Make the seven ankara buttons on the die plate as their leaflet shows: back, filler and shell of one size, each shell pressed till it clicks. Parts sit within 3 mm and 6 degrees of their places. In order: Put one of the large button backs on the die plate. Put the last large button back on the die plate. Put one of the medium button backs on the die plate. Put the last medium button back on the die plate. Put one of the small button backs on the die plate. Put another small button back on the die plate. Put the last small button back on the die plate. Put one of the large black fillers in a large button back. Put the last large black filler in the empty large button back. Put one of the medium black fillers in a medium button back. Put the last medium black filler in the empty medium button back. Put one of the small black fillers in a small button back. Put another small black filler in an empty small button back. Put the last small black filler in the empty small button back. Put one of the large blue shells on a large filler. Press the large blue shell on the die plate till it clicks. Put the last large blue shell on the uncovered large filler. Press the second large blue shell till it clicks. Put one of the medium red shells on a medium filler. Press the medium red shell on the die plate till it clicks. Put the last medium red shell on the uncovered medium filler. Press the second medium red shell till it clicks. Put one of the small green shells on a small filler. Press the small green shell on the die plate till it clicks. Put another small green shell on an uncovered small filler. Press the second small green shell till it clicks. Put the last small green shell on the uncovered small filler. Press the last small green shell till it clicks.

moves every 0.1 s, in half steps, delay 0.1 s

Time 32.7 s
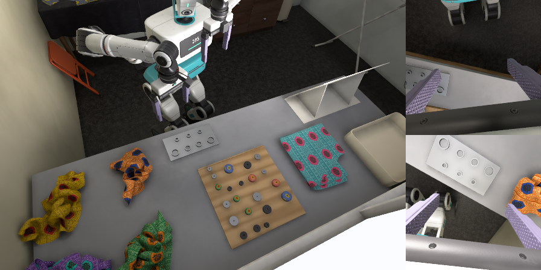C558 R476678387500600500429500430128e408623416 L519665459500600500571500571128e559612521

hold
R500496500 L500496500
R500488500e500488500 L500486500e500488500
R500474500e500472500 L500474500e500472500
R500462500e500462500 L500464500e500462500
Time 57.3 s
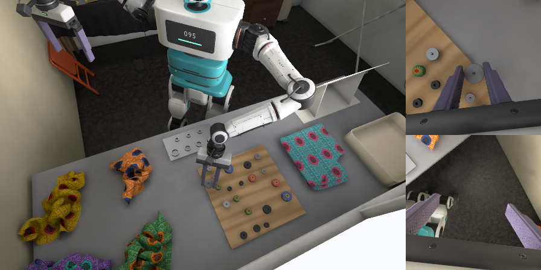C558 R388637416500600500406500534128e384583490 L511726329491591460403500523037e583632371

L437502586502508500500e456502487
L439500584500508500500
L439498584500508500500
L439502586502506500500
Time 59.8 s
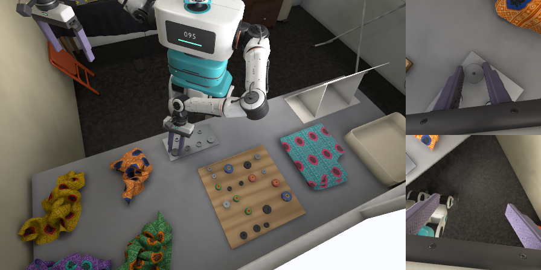C558 R388638416500600500406500534128e385584490 L475735367486591462407500536037e548642367

hold
L500502500500500500510
hold
hold
hold
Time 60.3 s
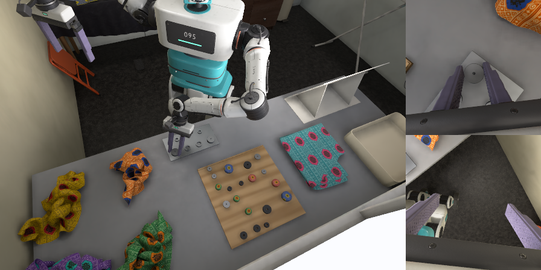C558 R388638416500600500406500534128e385584490 L475735367486591462407500536041e548642367

L500498500
L500482500
L502462500
L506448492
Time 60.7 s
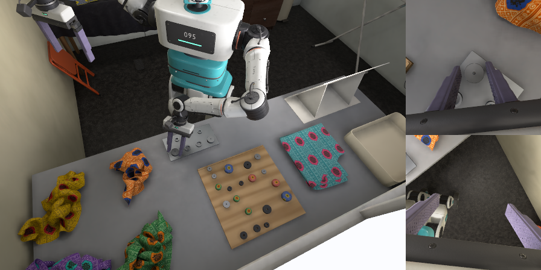C558 R388638416500600500406500534128e385584490 L475734367486591462407500536047e549642367

L517448483500500500495
L533468463e548466496
L552490444
L564500430
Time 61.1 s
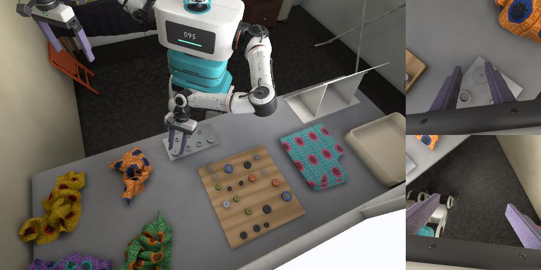C558 R388638416500600500406500534128e384584490 L480724361485591462407500536042e559634367

L573500424
L575500422
L575500420e575490517
L573500420e567488518
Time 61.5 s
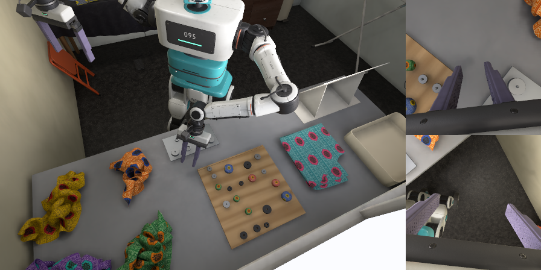C558 R388638416500600500406500534128e384584490 L494724347485591462407500536042e573633368

L573500420e557490518
L575500422e553492520
L575500422e547494520
L575500422
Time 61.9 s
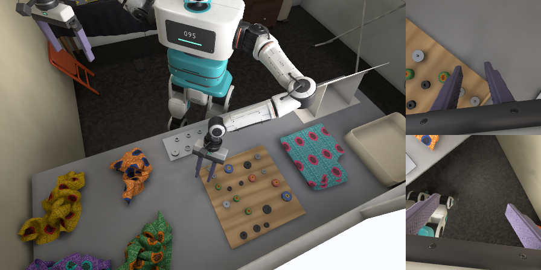C558 R388637416500600500406500534128e384583490 L510724330485591462407500536042e586631372

L573500420
L568510428
L560516436
L546524451
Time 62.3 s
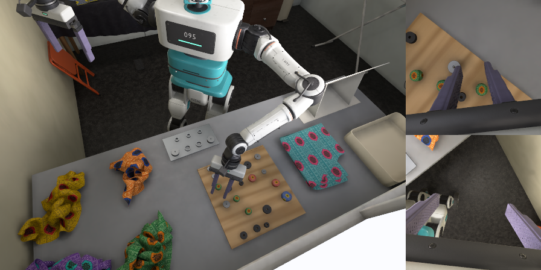C558 R388637416500600500406500534128e385584490 L526725313485591462407500536042e593632376

L531530467
L515520484
L504506496
hold
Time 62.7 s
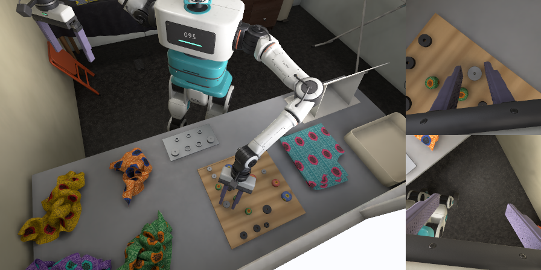C558 R388638416500600500406500534128e385584490 L533730305485591462407500536042e594635376

L500500500
L500502500
L498516500e492502496
L498528502e488508494
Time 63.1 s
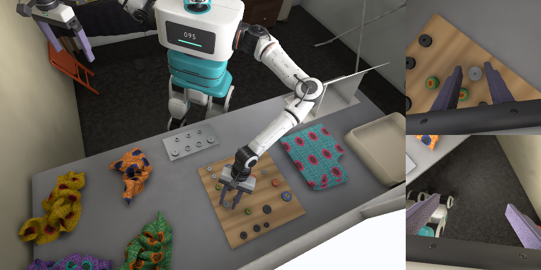C558 R388637416500600500406500534128e385584490 L533731305485591462407500536042e593635375

L500524502e492510496
L500516500e498506500
Le496500498
hold
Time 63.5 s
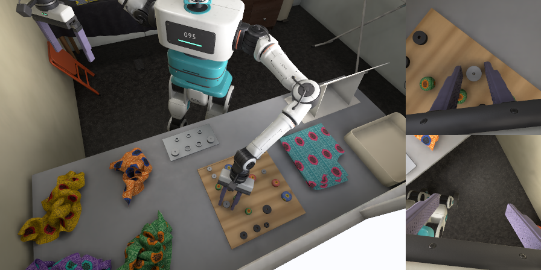C558 R388637416500600500406500534128e385584490 L533735305485591462407500536042e592637375

hold
L500500500500500500482
hold
hold
hold
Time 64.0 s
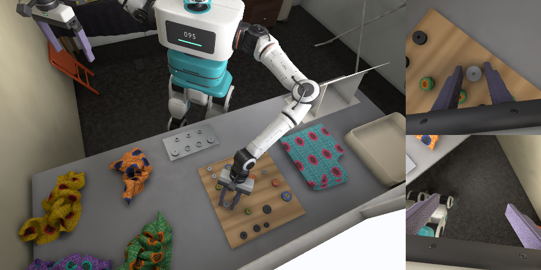C558 R388638416500600500406500534128e384584490 L533735305485591462407500536030e592637375

L502496500
L502478500500500500493
L498460502
L494458510
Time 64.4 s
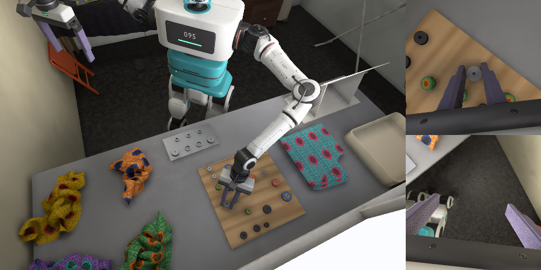C558 R388638416500600500406500534128e384584490 L533733305485591462407500536030e592636375

L487466522
L477480543
L464494565
L455500581
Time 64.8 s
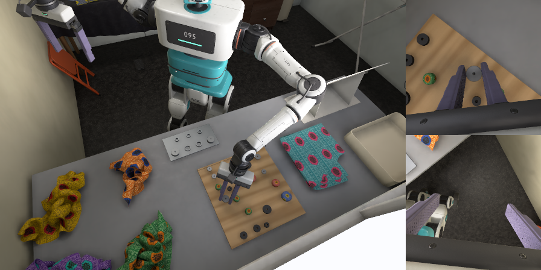C558 R388638416500600500406500534128e384584490 L530726311485591462407500536030e595632377

L451500590
L449500594e488496494
L447502594e476498487
L447502594e472500485
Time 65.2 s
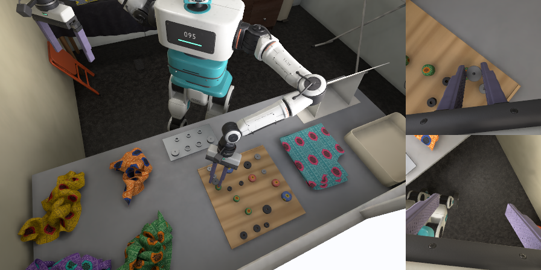C558 R388638416500600500406500534128e384584490 L520726330485591461407500536030e594632376

L447502594
L449502594
L449500594
L447500594e435514478
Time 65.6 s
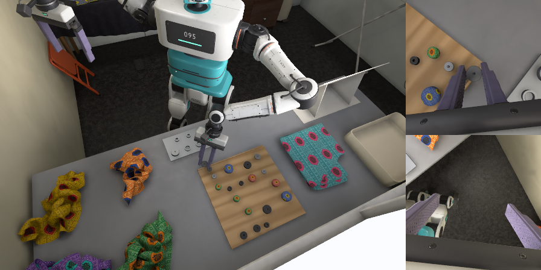C558 R388638416500600500406500534128e384583490 L507726353486591461407500536030e584635371

L447500592e427512478
L453504586
L457508577
L468510557
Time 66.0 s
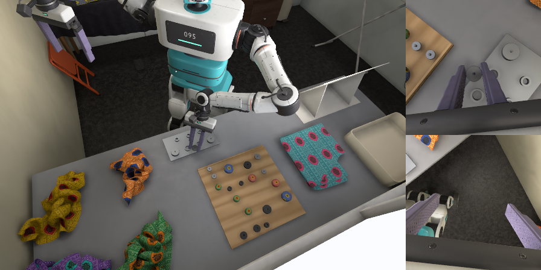C558 R388638416500600500406500534128e384584490 L497726370486591462407500536030e571637368

L479512539
L489510520
L496504506
hold
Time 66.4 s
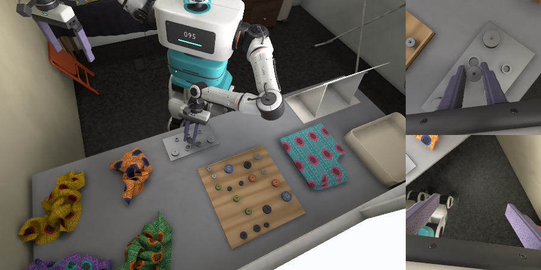C558 R388638416500600500406500534128e385584490 L492728379486591462407500536030e562642367

hold
L493502480
L485504461e504488498
L487516468
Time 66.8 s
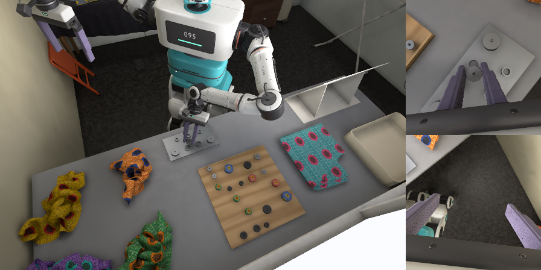C558 R388637416500600500406500534128e384583490 L490729375486591462407500536030e562641367

L495526484
L498526496
L500518500
L500514500
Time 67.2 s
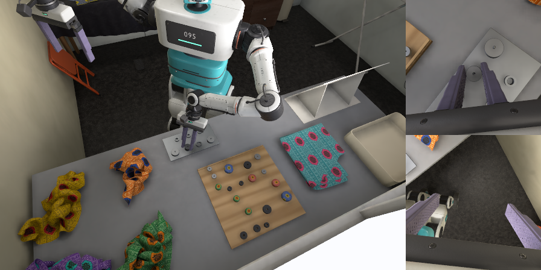C558 R388638416500600500406500534128e384583490 L490734373486591462407500536030e561643367

L500512500
hold
hold
hold
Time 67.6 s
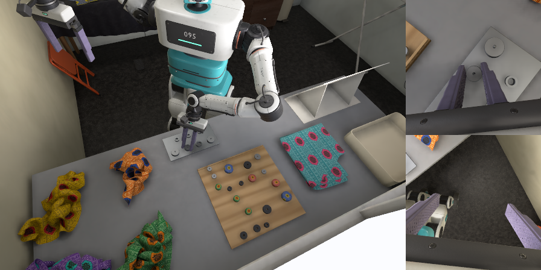C558 R388637416500600500406500534128e384583490 L489735373485591462407500536030e561645367

L500504500502500500510
hold
hold
L500504500500500500500
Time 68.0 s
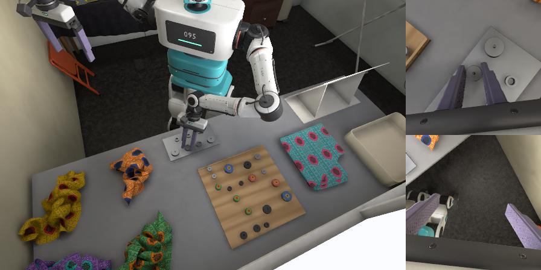C558 R388638416500600500406500534128e384583490 L489735373485591462407500536030e561645367

hold
hold
L502488500
L502470500
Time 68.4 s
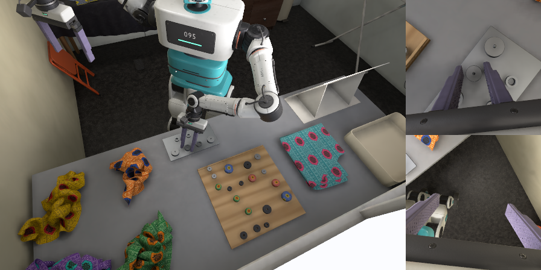C558 R388638416500600500406500534128e384583490 L490735373485591462407500536040e561644367

L504454498
L512446494500498500500e516462499
L531456485500496500503e536462501
L551480476500494500500e560476506
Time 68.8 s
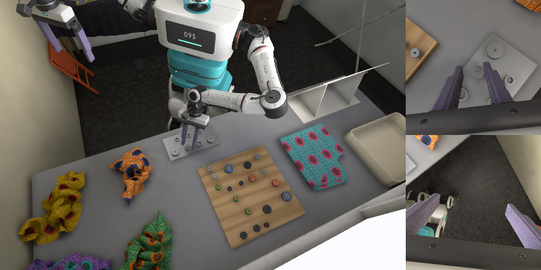C558 R388638416500600500406500534128e385584490 L493724372486591462406500535040e567637367

L571496470500490500500e574490514
L585500467500488500500e589494523
L593502469500488498500e595490529
L595502471500488498500e599490537
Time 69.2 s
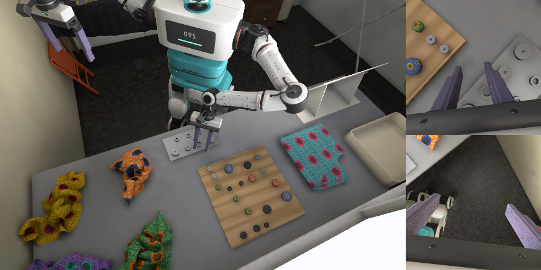C558 R388638416500600500406500534128e384583490 L511724365489591461404500527043e585635372

L595500475500488500500e596492547
L597500479500488500500e594496555
L597500485500488498500e590498563
L598500487500488498500e588500571
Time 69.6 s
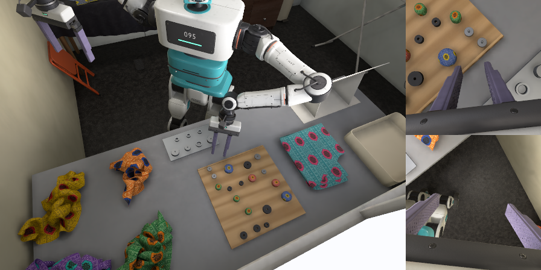C558 R388637416500600500406500534128e384583490 L532724361492591460402500519043e606634384

L596500491500488500500e585508587
L598500497500488500500e579514597
L600500501500488498500
L600500505500488498500
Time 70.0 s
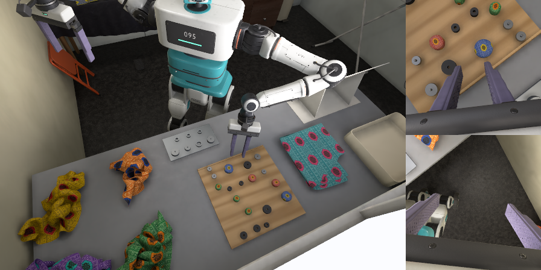C558 R388637416500600500406500534128e384583490 L553724360496592460400500510043e624636405

L594504507500488500500
L586512511500488500500
L570522510500492498500
L550530508500494498500
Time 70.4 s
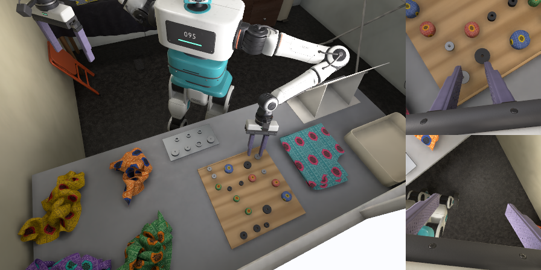C558 R388638416500600500406500534128e384584490 L570726362499592460400499502043e631636422

L530528505
L514514502
hold
hold
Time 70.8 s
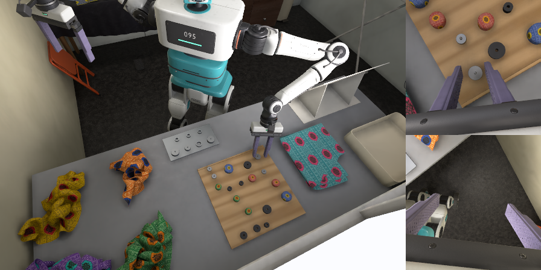C558 R388638416500600500406500534128e384583490 L576730363500592460400500501043e632636427

hold
L496514498
L496528498
L498526498
L500514500
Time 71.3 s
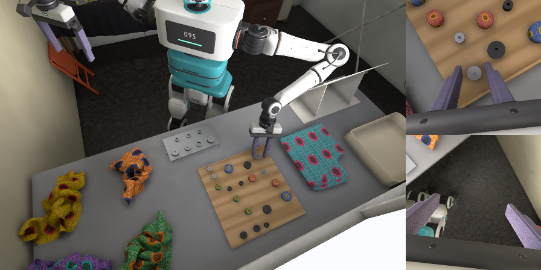C558 R388638416500600500406500534128e384583490 L575734362500592460400500501043e632636424

L498506500
hold
hold
L502500500500498500481
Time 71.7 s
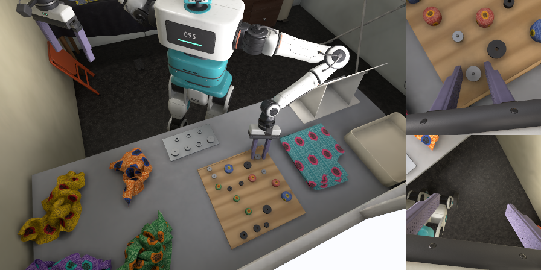C558 R388638416500600500406500534128e384583490 L575735362500592460400500501043e631636423

hold
hold
hold
hold
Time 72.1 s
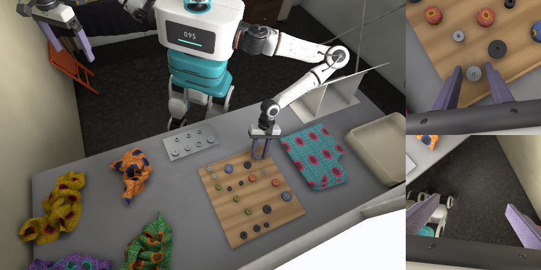C558 R388638416500600500406500534128e384583490 L575735362500592460400500500034e631636423

hold
L500496500
L500478500500502500493
L498460500
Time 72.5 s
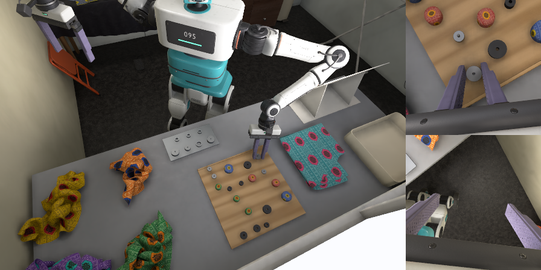C558 R388638416500600500406500534128e384583490 L575733362500592460400500500030e632636424

L490458500
L478466495500502500500
L454482490500506500500
L430494490500510500500
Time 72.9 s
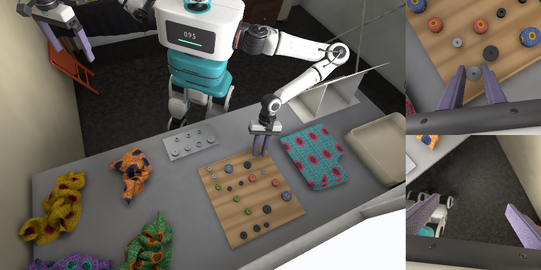C558 R388638416500600500406500534128e384583490 L572726362499592460400500502030e632636426

L414500491498512500500
L406500497500512500500
L402500505500514500500
L402500511500514502500
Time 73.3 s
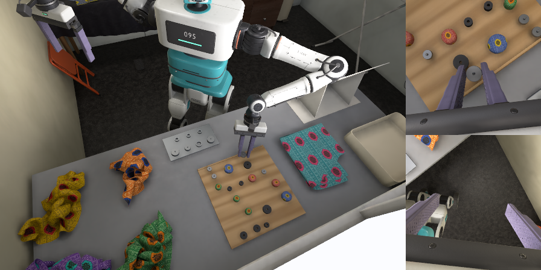C558 R388638416500600500406500534128e384583490 L553726360496591460401501511030e625637407

L403500519500514502500e431506416
L407500529500514500500e427506420
L409500537500514500500e422512427
L412500545500514502500e414516437
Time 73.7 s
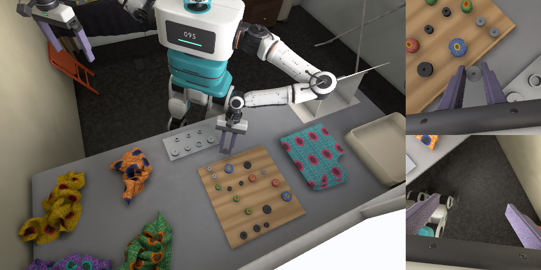C558 R388638416500600500406500534128e385584490 L529726366491591460403500522030e606639384

L416500553502514502500
L422500557502514500500
L432502558500512500500
L442508556500510500500e417524469
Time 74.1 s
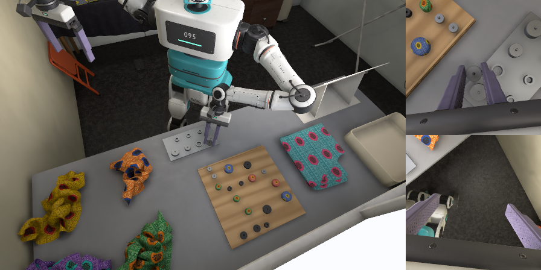C558 R388637416500600500406500534128e385584490 L514726377488591461405500531030e591642375

L456512545500508502500
L473512529500506500500
L487508516
hold
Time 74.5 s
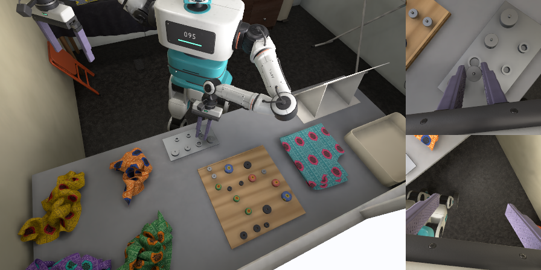C558 R388638416500600500406500534128e385584490 L506728385486591462407500536030e577648370

hold
hold
L491502478
L483504459
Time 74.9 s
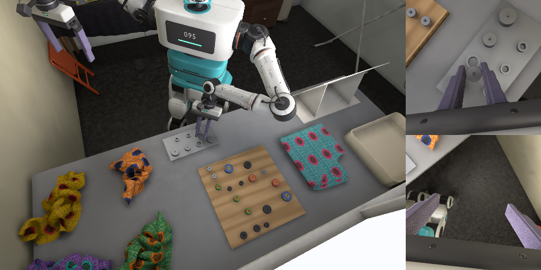C558 R388638416500600500406500534128e385584490 L505729384485591462407500536030e576648370

L489516466
L497526484
L498526496
L500518500e496504500
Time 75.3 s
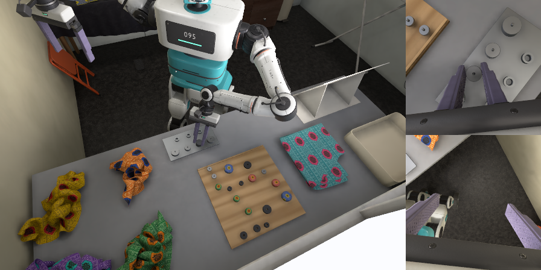C558 R388638416500600500406500534128e385584490 L503733379486591462407500536030e576649371

L500514500
L500512500
hold
hold
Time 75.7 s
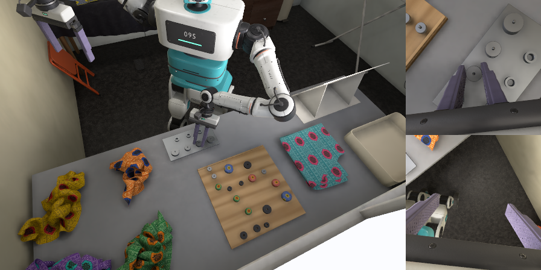C558 R388638416500600500406500534128e384583490 L503735379485591462407500536030e576650371

L500504500500500500510
hold
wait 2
L500488500
L500470502
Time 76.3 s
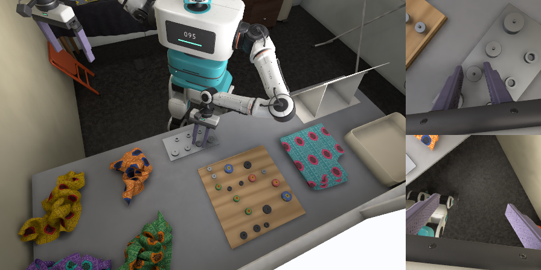C558 R388638416500600500406500534128e384583490 L503736379486591462407500536040e576650371

L502456496500498500500
L504448488500496500500
L511456474500490500495
L515478456500480500500e518476501
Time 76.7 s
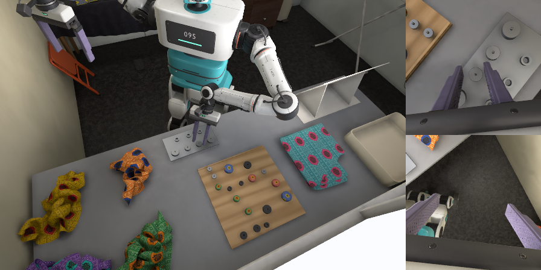C558 R388638416500600500406500534128e384583490 L504726377486591461406500534040e579644370

L522496441500474500500
L526500431500470500500
L530500427500468500500
L530500427500466500500
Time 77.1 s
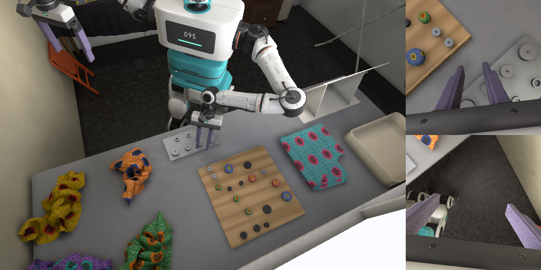C558 R388638416500600500406500534128e384583490 L509724364494591460401500514035e583642372

L528504429500468500500
L526512435500472500500
L522522449498476500500e496500498
L515530462498482500500e490508498
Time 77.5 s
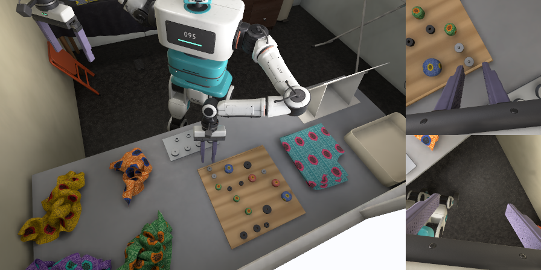C558 R388638416500600500406500534128e385584490 L515726349503592460400500491035e584642372

L509524476498490500500
L504512492
L500504500500500500500
hold
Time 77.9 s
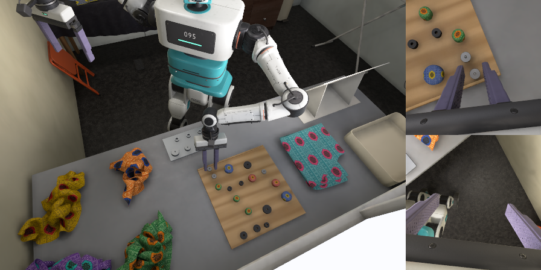C558 R388638416500600500406500534128e384583490 L517730345506591460401500484035e584644372

L500500500
L500508500
L500522500
L498526500
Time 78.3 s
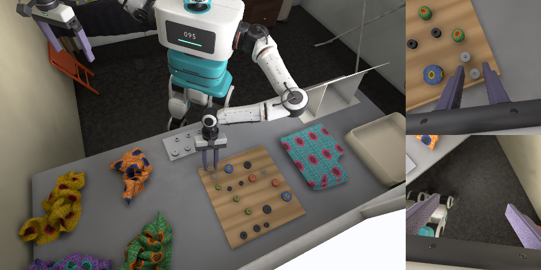C558 R388638416500600500406500534128e384583490 L517731345506591460401500485035e584644372

L498520500
L500510500
hold
hold
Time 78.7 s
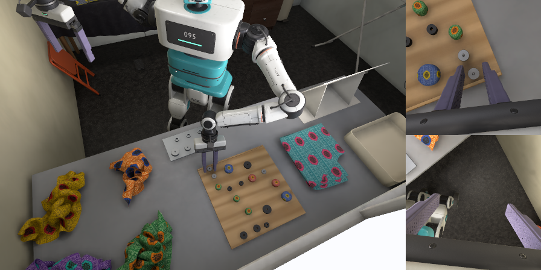C558 R388638416500600500406500534128e384583490 L517735345506591460401500485035e583646372

L500500500500500500481
hold
hold
hold
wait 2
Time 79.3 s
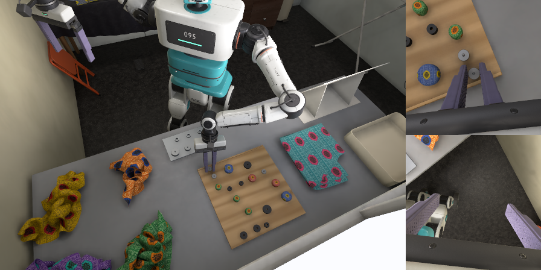C558 R388638416500600500406500534128e384583490 L517735345506591460401500485022e583646372

L500496500
L500480500500500500493
L500460502
L498458508500502500500
